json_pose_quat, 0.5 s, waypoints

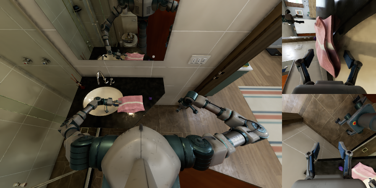R 325 -335 991, 0 -1 -100, -69 73 0, 58. L 411 207 876, 0 -94 -34, 0 34 -94, 87. Base. Head 0 62. Camera 51 0 1771, 47 0 -88, 0 -100 0
{"right": {"position": [0.325, -0.335, 0.991], "rotation": [0.002, 0.369, -0.929, 0.002], "gripper": 0.058}, "left": {"position": [0.411, 0.207, 0.876], "rotation": [0.001, -0.001, -0.817, 0.577], "gripper": 0.087}, "base": [0.000, 0.000, 0.000], "head": [0.000, 1.080]}

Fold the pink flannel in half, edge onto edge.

{"left": {"position": [0.411, 0.212, 0.882], "gripper": 0.060}, "head": [0.001, 1.080]}
